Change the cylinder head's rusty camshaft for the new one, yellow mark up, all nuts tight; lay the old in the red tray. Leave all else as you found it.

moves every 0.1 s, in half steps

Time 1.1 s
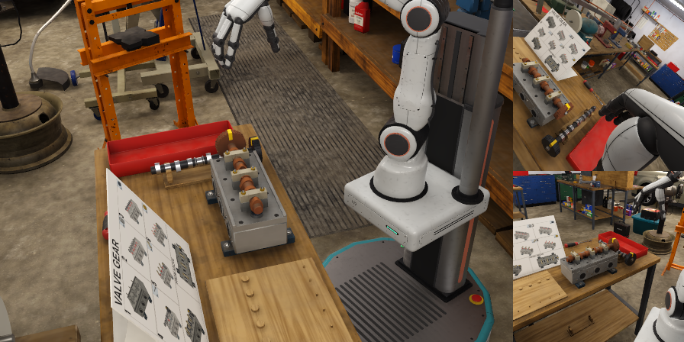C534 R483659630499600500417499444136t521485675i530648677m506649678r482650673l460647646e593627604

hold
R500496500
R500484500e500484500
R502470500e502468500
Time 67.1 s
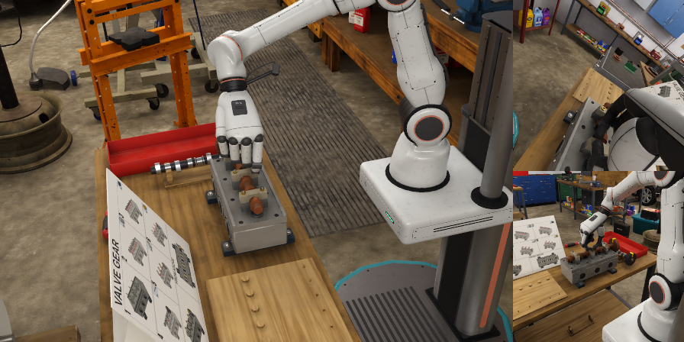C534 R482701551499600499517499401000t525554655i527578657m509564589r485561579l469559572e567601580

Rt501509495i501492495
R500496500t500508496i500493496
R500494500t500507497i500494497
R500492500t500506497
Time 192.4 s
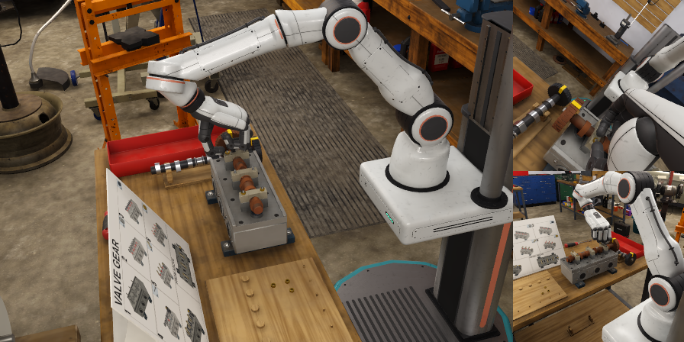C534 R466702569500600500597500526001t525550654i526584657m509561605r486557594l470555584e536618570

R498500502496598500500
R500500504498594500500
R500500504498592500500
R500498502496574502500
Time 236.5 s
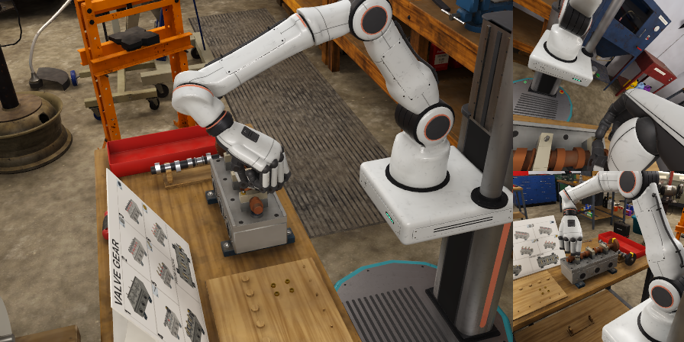C534 R488702528500600499598500478000t524554655i526579658m509561605r486557594l469556585e548610563

R504498502500456500500t500503497i500497497m500500499r500500499l501500499
R504500502500418500500t500503498m500500497r500501497l501500497
R504500500500398500500t501505498i501496498m500500496r500500496l501500496
R504500500502396500500i501495498m500500495r500500496
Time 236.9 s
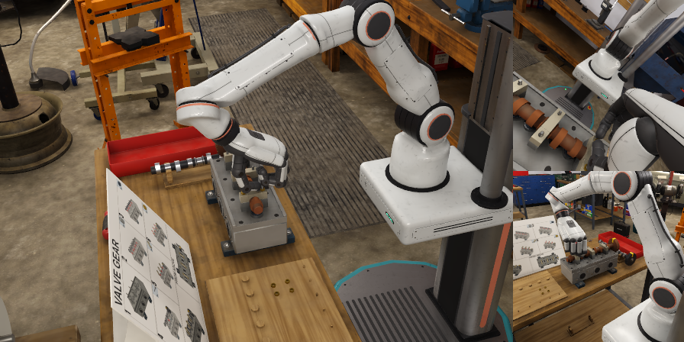C534 R489702528500600497592501538000t524554654i526579656m509562602r486557590l470556582e549612558

R504500502504396500500t501506498m500500495r500500496l500501496
R504500502504394500500i501494497m500500496r500501496
R504500502502394500500t501507497i501493497m500500496l500501497
R504500504502394500500m500501497r500501497l500501497
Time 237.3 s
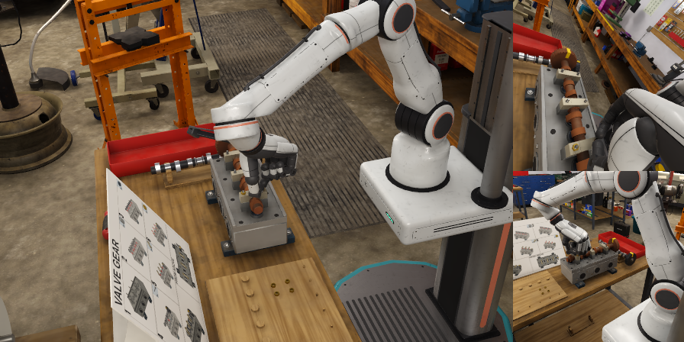C534 R489702528501600498537502593000t524554655i526579657m509562596r486558586l469557578e559607555

R504500504502394502500
R504500504502394502500t501508496i501491496m500501497r500501497l501501497
R502500504502396500500
R502500504502398500500t501510495i502490495m500501497r500501497
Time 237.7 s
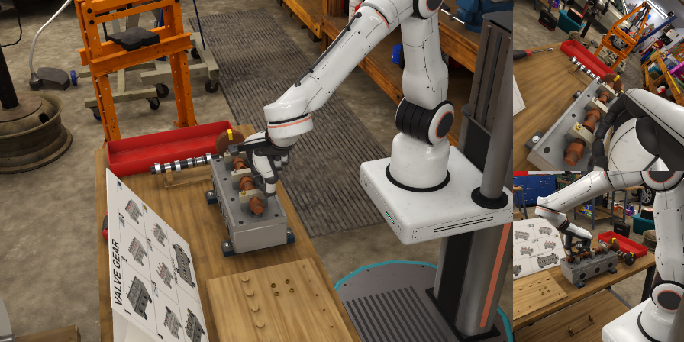C534 R489702529501600500459501591000t524554655i526579657m509563593r486559583l470558575e575600563

R502500504500400502500m500501497r499502498l500501498
R500500504498406502500
R500500504498410500500t502511495m500500498r499502498
R498500504500414502500
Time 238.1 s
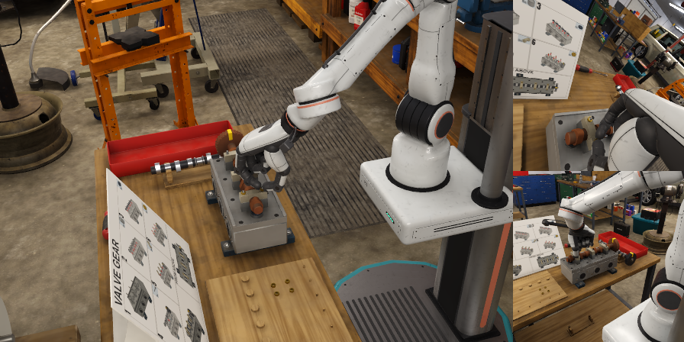C534 R489702530502600500409501542000t524554655i526579657m509564590r485561581l469559573e592597578

R498500504500424502500
R498500504498432502500
R498500504498440502500
R498500502498448502500
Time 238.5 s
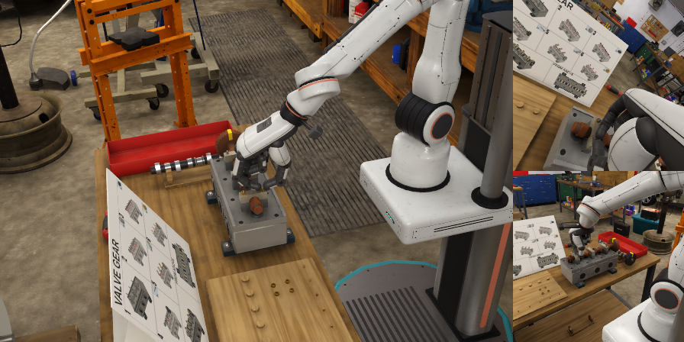C534 R488702530501600501400501498000t524554655i526579657m509564590r485561580l469559573e602597584

R498500502498456502500
R498500502498462502500
R498502502498466500500
R498502502498466500500
